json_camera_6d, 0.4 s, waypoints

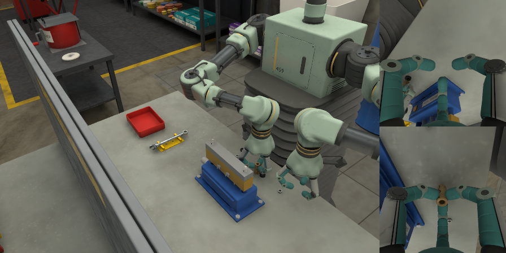R 233 141 1031, 6 79 60, 99 2 -13, 12, tips 0 -15 132, 11 6 132, -13 7 132. L 321 183 879, 7 79 60, 33 55 -76, 31, tips 0 25 133, 20 -11 132, -20 -12 132. Base. Camera 777, -7 -79 -60
{"right": {"position": [0.233, 0.141, 1.031], "rotation": [0.112, -0.608, 0.786, 0.992, 0.017, -0.128], "gripper": 0.012, "thumb": [0.000, -0.015, 0.132], "index": [0.011, 0.006, 0.132], "middle": [-0.013, 0.007, 0.132]}, "left": {"position": [0.321, 0.183, 0.879], "rotation": [0.942, -0.253, 0.223, 0.329, 0.554, -0.765], "gripper": 0.031, "thumb": [0.000, 0.025, 0.133], "index": [0.020, -0.011, 0.132], "middle": [-0.020, -0.012, 0.132]}, "base": [0.000, 0.000, 0.000]}

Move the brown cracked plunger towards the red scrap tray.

{"right": {"position": [0.224, 0.120, 1.028], "rotation": [0.119, -0.609, 0.784, 0.991, 0.019, -0.135], "gripper": 0.000, "thumb": [0.000, -0.008, 0.127], "index": [0.001, 0.001, 0.125], "middle": [-0.004, 0.002, 0.125]}, "left": {"position": [0.322, 0.183, 0.878], "rotation": [0.942, -0.252, 0.223, 0.329, 0.554, -0.764], "gripper": 0.031, "thumb": [0.000, 0.023, 0.133], "index": [0.020, -0.012, 0.133], "middle": [-0.021, -0.012, 0.132]}, "base": [0.000, 0.000, 0.000]}
